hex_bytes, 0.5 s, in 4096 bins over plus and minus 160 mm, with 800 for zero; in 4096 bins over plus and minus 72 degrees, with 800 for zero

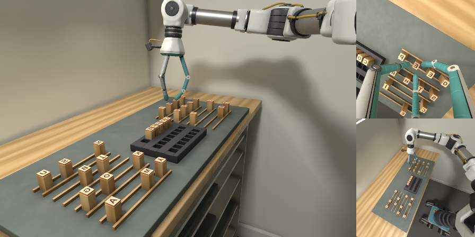R -33 254 869, -7 99 -14, 47 16 87, 32, tips 0 -22 199, 20 12 199, -20 12 200. Base. Camera 339, 0 36 93, 100 1 0

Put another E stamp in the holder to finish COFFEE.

8047B99437F48027FFD5A8008228017E17F17FA82A7E37FF800800800
